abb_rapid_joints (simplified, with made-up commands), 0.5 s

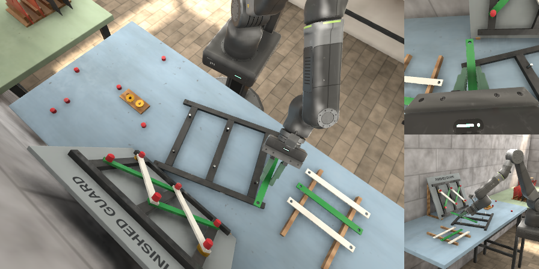R joints -43 42 88 99 -30 109, 556 330 933, 78 6 -62, 4 -100 -5, 18. Torso joints 456. Camera 794 208 1564, -37 -17 -91, -52 85 5
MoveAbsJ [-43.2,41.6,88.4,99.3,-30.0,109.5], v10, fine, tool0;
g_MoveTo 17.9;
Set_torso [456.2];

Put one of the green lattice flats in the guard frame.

MoveAbsJ [-39.6,41.5,86.1,121.7,-42.2,99.3], v200, fine, tool0;
g_MoveTo 0.0;
